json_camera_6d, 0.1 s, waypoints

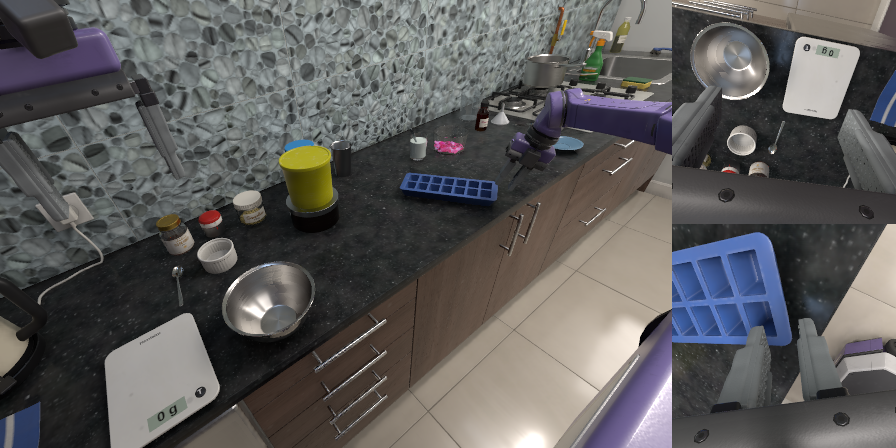R 456 -113 833, -22 68 70, 88 44 -15, 25. L -212 -41 302, 11 79 61, -82 42 -40, 94. Camera 542, -11 -79 -61
{"right": {"position": [0.456, -0.113, 0.833], "rotation": [0.414, -0.587, 0.695, 0.883, 0.443, -0.152], "gripper": 0.025}, "left": {"position": [-0.212, -0.041, 0.302], "rotation": [0.569, 0.454, -0.685, -0.815, 0.420, -0.399], "gripper": 0.094}}

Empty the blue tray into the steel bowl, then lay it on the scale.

{"right": {"position": [0.457, -0.111, 0.836], "rotation": [0.399, -0.593, 0.699, 0.889, 0.436, -0.137], "gripper": 0.025}, "left": {"position": [-0.212, -0.040, 0.302], "rotation": [0.569, 0.454, -0.685, -0.815, 0.420, -0.399], "gripper": 0.094}}
